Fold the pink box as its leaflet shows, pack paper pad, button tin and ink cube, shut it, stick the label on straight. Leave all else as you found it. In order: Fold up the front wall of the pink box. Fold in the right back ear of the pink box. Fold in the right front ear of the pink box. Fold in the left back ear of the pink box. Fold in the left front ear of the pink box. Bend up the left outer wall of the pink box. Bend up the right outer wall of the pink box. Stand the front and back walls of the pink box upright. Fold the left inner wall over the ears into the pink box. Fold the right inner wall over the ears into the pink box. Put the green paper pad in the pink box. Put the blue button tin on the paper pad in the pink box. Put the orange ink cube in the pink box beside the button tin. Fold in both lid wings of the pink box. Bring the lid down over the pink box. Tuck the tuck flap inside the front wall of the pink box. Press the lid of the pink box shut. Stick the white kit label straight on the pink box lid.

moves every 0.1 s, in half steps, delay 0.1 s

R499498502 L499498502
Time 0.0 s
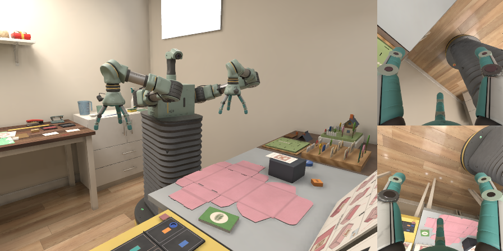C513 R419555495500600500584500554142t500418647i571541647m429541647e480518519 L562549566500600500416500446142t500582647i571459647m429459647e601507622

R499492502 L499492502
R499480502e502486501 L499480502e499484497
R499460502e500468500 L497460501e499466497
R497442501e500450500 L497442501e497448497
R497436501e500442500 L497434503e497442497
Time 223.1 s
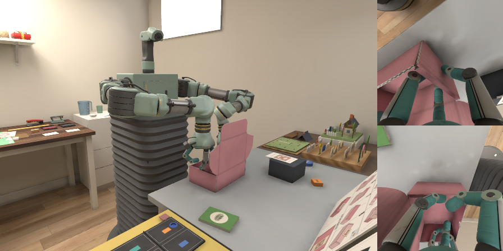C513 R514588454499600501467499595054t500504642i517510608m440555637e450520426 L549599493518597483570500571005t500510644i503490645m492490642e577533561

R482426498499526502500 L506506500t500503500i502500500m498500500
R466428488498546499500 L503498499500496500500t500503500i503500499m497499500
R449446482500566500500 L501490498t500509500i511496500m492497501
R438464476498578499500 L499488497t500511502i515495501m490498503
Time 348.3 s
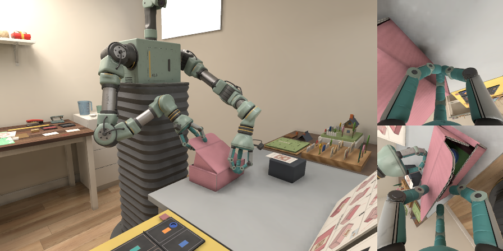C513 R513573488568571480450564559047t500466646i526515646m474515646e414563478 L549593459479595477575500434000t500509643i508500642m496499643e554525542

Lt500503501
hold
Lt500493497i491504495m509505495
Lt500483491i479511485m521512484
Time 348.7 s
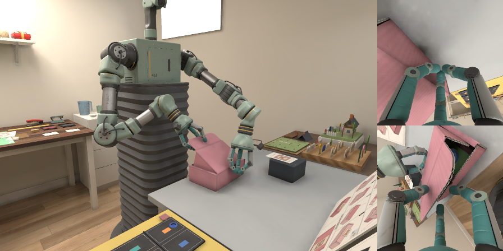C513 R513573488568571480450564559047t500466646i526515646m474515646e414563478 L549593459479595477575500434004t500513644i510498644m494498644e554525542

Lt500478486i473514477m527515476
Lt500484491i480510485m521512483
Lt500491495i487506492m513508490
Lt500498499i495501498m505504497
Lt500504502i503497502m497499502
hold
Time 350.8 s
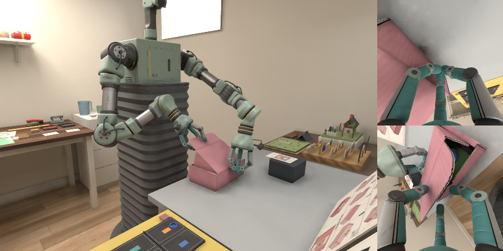C513 R513573488568571480450564559047t500466646i526515646m474515646e414563478 L549593459479595477575500434000t500509643i507500642m496499643e554525542

Rt500500501 Lt500494497i491504495m510505494
Lt500501500i499499500m502500499
Lt500504501i503497502m498498501
hold
Lt500499500i499500499m502501499
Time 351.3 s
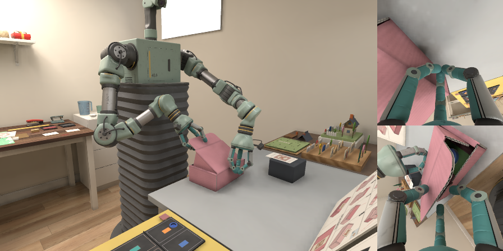C513 R513573488568571480450564559047t500466647i526515646m474515646e414563478 L549593459479595477575500434002t500512644i509498644m495498644e554525542

Rt500501499 Lt500488494i485507490m515508490
Lt500479488i475513480m525514479
Lt500480488i476513480m524514478
Lt500488493i483508488m517510486
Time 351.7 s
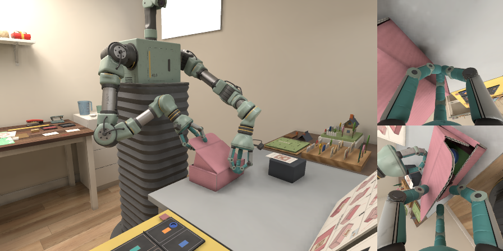C513 R513573488568571480450564559047t500466646i526515646m474515646e414563478 L549593459479595477575500434000t500509643i507500642m497499643e554525542

Lt500495496i491504494m509506493
Lt500501500i499499500m501502499
Lt500504501i503497502m497499501
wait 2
Lt500493497i491504495m509505494
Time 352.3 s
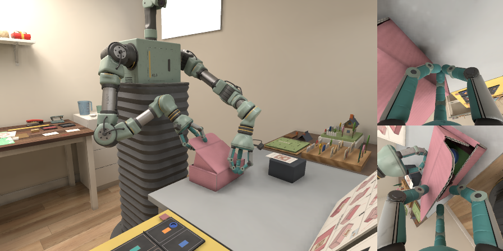C513 R513573488568571480450564559047t500466646i526515646m474515646e414563478 L549593459479595477575500434004t500513644i510498644m494498644e554525542

Rt500501500 Lt500483491i479511485m521512484
Lt500478487i473514478m526515477
Lt500484490i479511483m521512482
Lt500490495i486506491m514508490
Lt500497498i494502497m506504496
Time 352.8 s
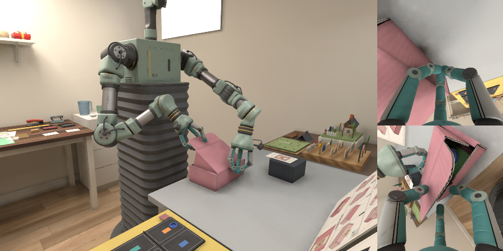C513 R513573488568571480450564559047t500466647i526515646m474515646e414563478 L549593459479595477575500434000t500509643i507500643m496499643e554525542

Lt500503502i502498502m498500502
Lt500504501i503498501m498500501
Li502498501
Lt500495497i494503496m507504495
Lt500484491i481510486m519510485
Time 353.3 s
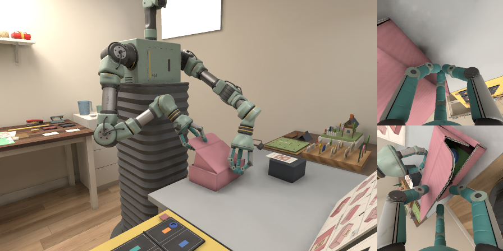C513 R513573488568571480450564559047t500466647i526515646m474515646e414563478 L549593459479595477575500434003t500513644i510498644m494499644e554525542

Lt500478486i474514477m526514476
Lt500483490i479510484m521512483
Lt500491494i487506491m514507490
Lt500497498i495502497m506503496
Lt500504501i503497502m498498501
Li503497502m497498502
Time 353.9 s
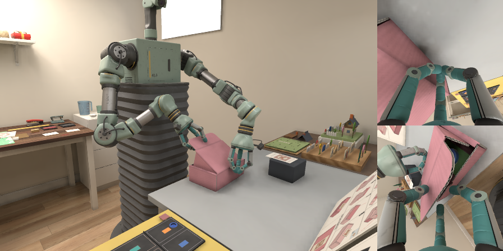C513 R513573488568571480450564559047t500466647i526515646m474515646e414563478 L549593459479595477575500434000t500510643i508500642m496499643e554525542

hold
Lt500494498i493503496m507504496
Lt500484492i480510486m520511485
Lt500478487i473514478m527515476
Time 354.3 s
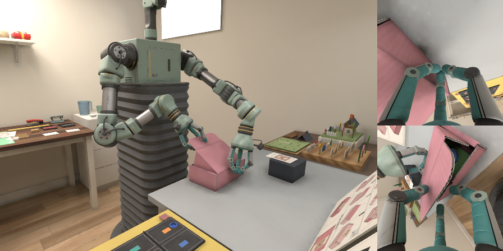C513 R513573488568571480450564559047t500466647i526515646m474515646e414563478 L549593459479595477575500434002t500512643i509498643m495498644e554525542

Lt500484490i479511484m521512482
Lt500491494i487506491m514508489
Lt500498498i495502497m506504496
Lt500504502i503498502m498500501
Li503497502m497499501
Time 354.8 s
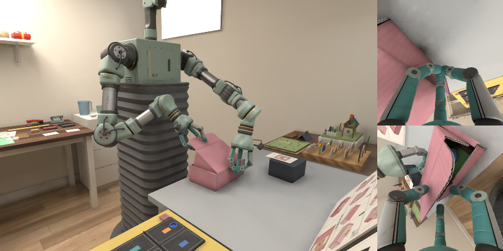C513 R513573488568571480450564559047t500466647i526515646m474515646e414563478 L549593459479595477575500434000t500510643i508500642m496499643e554525542

Lt500503501i502498502
Lt500495498i494502497m506504496
Lt500485492i481509488m519510487
Rt500502500 Lt500477486i473514477m527515476
R497500503 Lt500483490i479511483m522512482
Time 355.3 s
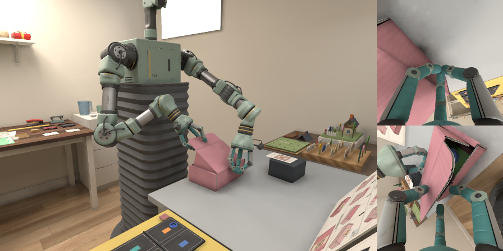C513 R513573488568571480450564559047t500466647i526515646m474515646e414563478 L549593459479595477575500434000t500509643i507500643m496499643e554525542

R496510505 Lt500490495i487506491m514508490
R493520508t500501500 L499492502t500497498i494502497m506504496
R490530509 L499472504t500504501i502498502m498500501
R490534509 L496452505i503498502m497500502
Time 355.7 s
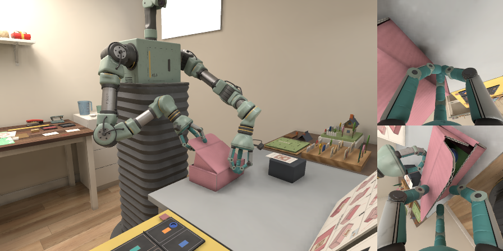C513 R513575488568571480451564559046t500467647i526515646m474515646e414563479 L549593459479595477575500434000t500510644i507500643m496499643e554525542

R490536509 L487438512i502498501m498500501
R491538507 L478438522t500495498i495502496m506503496
R491540507 L460450535t500485492i482509487m518510486
R493538508e480502508 L448462546t500477486i474514477m526515476
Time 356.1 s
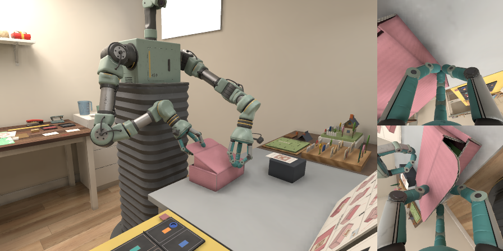C513 R512580490568571480451564559046t500467647i526515646m474515646e410563479 L548585460479595477575500434002t500512644i509498644m494499644e557522544

R493538508 L442476552t500483489i479511483m522512481
R493536508 L444490552t500490494i487507491m515508489
R494526504t500500499 L454508541t500496498i494502497m507504496
R497514503 L467522529t500503501i502498502m499499501
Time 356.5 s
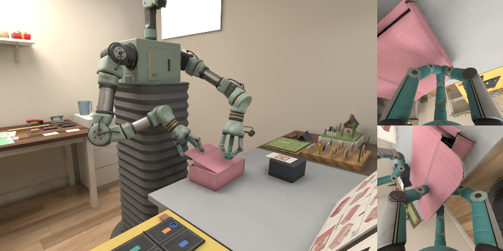C513 R511586491568571480451564559046t500467647i526515646m474515646e407563481 L540581467480595477575500434000t500509643i507500642m496499643e562522551

L481522517t500504501i504498502m498498501
Rt500501500
L496504505t500495498i495502497m506502496
Lt500485493i482509488m518510487
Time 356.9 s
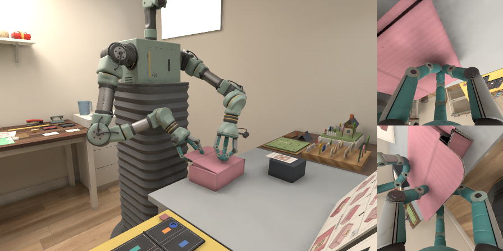C513 R510588491568571480451564559047t500466646i526515646m474515646e406563481 L536584471479595477575500434004t500513644i510498644m494498644e562525554

Lt500477486i474514477m526514476
Lt500483490i479511483m521512482
Lt500490494i486507490m513508489
Lt500496498i494502497m506504496
Lt500503501i502498502m498500502
L501496503t500504501i503497502m496499502
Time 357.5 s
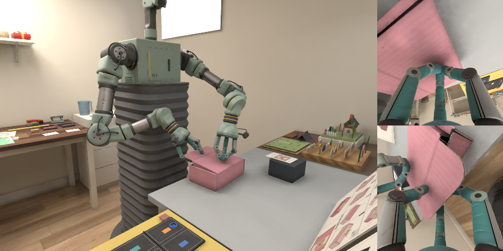C513 R510588491568571480451564559047t500466646i526515646m474515646e406563481 L536584471479595477575500434000t500509643i508500642m497498642e561525554

Lt500503501
Rt500501501 Lt500495498i495502497m504503497
Lt500485492i482509487m518510486
Lt500477486i473514477m527515476
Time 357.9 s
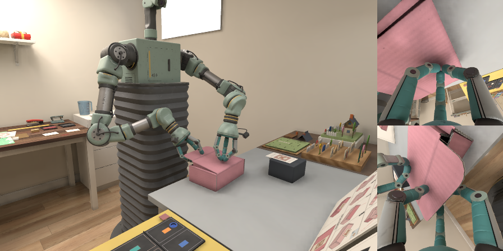C513 R510588491568571480451564559047t500466647i526515646m474515646e406563481 L536584471479595477575500434002t500512644i510498644m494498644e562525554

Rt500501500 Lt500483489i479511483m522513481
Lt500490494i486507491m515508489
Lt500496498i494503497m507504496
Lt500503502i502498502m499499502
Lt500504502i503498502m498499502
Lt500503501
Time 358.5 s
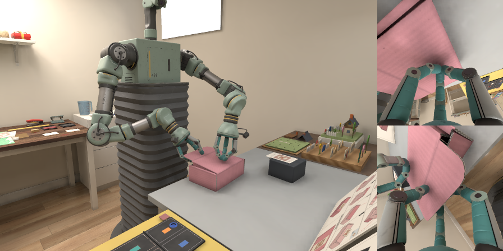C513 R510588491568571480451564559046t500467647i526515646m474515646e406563481 L536584471479595477575500434000t500510644i508499643m496498644e562525554

Rt500500499 Lt500496497i495502497m505503496
Lt500485491i482509487m518510486
Lt500477486i473514477m526515476
Lt500483490i479511483m521512482
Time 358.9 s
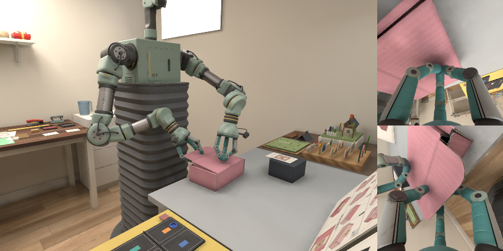C513 R510588491568571480451564559047t500466646i526515646m474515646e406563481 L536584471479595477575500434000t500509643i508500642m496498643e562525554

Lt500490494i486507490m514509489
Lt500497498i494503497m506505496
Lt500503501i502498501m498500501
Lt500503502i503497502m496499502
Lt500502501
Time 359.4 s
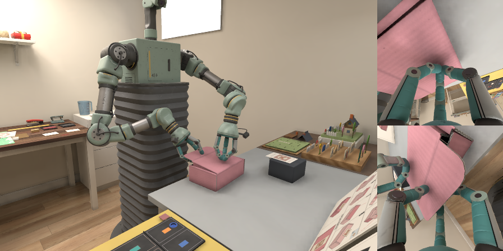C513 R510588491568571480450564559047t500466646i526515646m474515646e406563481 L536584471479595477575500434000t500510644i509500643m496498643e562525554

Lt500496498i494502498m504504497
Lt500486492i481509488m518510487
Lt500478486i472514478m526515476
Rt500500501 Lt500483489i478511483m521513481
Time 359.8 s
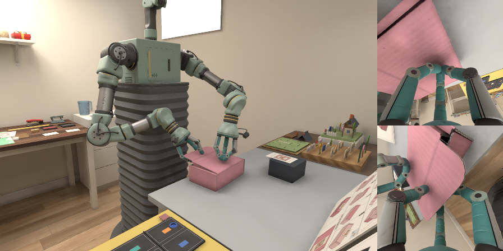C513 R510588491568571480451564559047t500466646i526515646m474515646e406563481 L536584471479595477575500434000t500509644i508500643m496498643e562525554

Lt500490494i485507490m514509489
Lt500497497i493503496m506504495
Lt500503501i501498501m498500501
Lt500503502i503497502m497499502
Lt500502501
